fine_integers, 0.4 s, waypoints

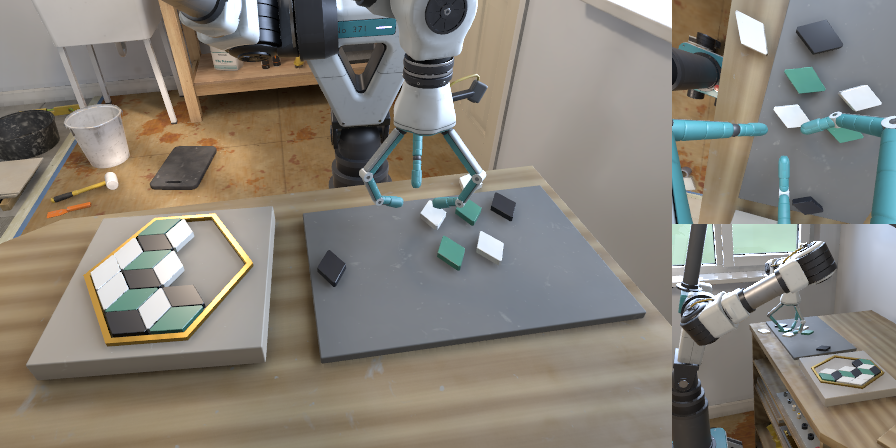R 446 45 26, 0 -1 -100, 99 -15 0, 49, tips 0 -30 168, 27 15 168, -26 15 168. Base. Camera 994 -83 458, -77 1 -63, 5 100 -5
44553,4515,2588,23752,20491,-62,4861,0,-3043,16835,2716,1514,16848,-2648,1532,16849,0,0,0

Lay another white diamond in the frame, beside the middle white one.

44163,7253,1482,22690,21752,-14,4907,0,-3026,16886,2704,1499,16848,-2638,1526,16807,-5,-9,1
